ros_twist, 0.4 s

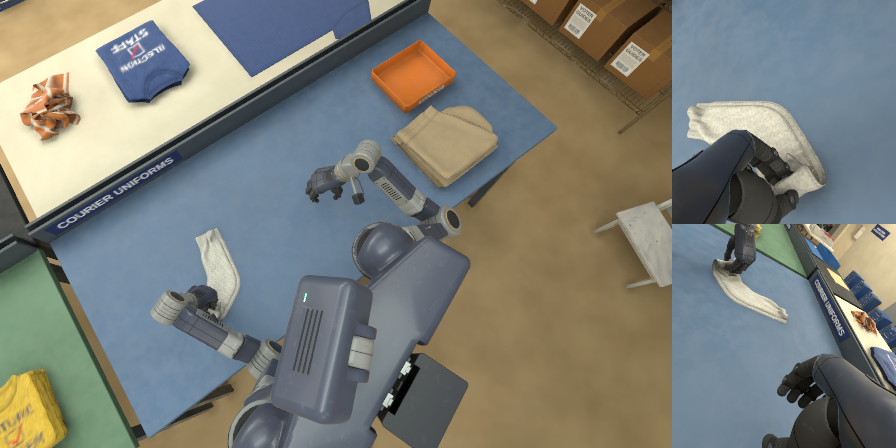R 333 -346 973, 0 0 -100, 79 61 0, 44, tips 15 17 124, 21 76 125, 4 76 125, -13 77 122, -28 79 109. L 460 135 844, -6 40 -92, -20 89 40, 4, tips 17 -39 123, 21 -57 125, 4 -58 125, -13 -53 122, -27 -55 110. Base. Camera 44 10 2016, 19 -27 -94, -83 -55 -1

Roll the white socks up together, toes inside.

right_twist: {linear: {x: 0.000, y: 0.000, z: 0.000}, angular: {x: 0.00, y: 0.00, z: 0.00}}
right_gripper: {position: 0.044}
right_thumb: {thumb_x: 0.000, thumb_y: 0.000, thumb_z: 0.000}
right_index: {index_x: 0.000, index_y: 0.000, index_z: 0.000}
right_middle: {middle_x: 0.000, middle_y: 0.000, middle_z: 0.000}
right_ring: {ring_x: 0.000, ring_y: 0.000, ring_z: 0.000}
right_little: {little_x: 0.000, little_y: 0.000, little_z: 0.000}
left_twist: {linear: {x: 0.003, y: -0.016, z: -0.002}, angular: {x: 0.60, y: 0.14, z: 0.00}}
left_gripper: {position: 0.000}
left_thumb: {thumb_x: 0.000, thumb_y: 0.000, thumb_z: 0.000}
left_index: {index_x: 0.000, index_y: 0.000, index_z: 0.000}
left_middle: {middle_x: 0.000, middle_y: 0.000, middle_z: 0.000}
left_ring: {ring_x: 0.000, ring_y: 0.003, ring_z: 0.000}
left_little: {little_x: 0.000, little_y: 0.000, little_z: 0.000}
cmd_vel: {linear: {x: 0.000, y: 0.000}, angular: {z: 0.000}}
